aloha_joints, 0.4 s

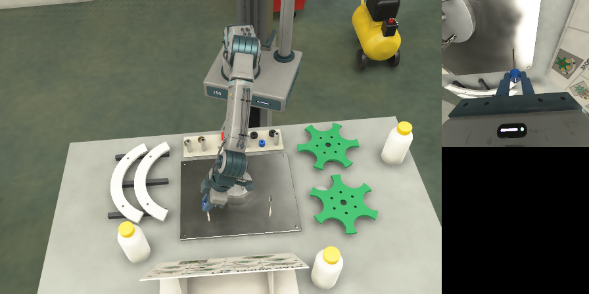R joints -23 53 -12 64 -16 62 -90, 722 108 110, 16 -37 -91, 92 39 0, 23. Torso joints 551. Base. Camera 1306 450 1259, -56 -26 -79, -34 94 -7
[-0.403, 0.919, -0.209, 1.111, -0.284, 1.083, -1.564, 0.21, 0.551, 0.000, 0.000, 0.000]

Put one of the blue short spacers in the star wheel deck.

[-0.404, 1.013, -0.206, 1.145, -0.296, 0.964, -1.510, 0.00, 0.551, 0.000, 0.000, 0.001]
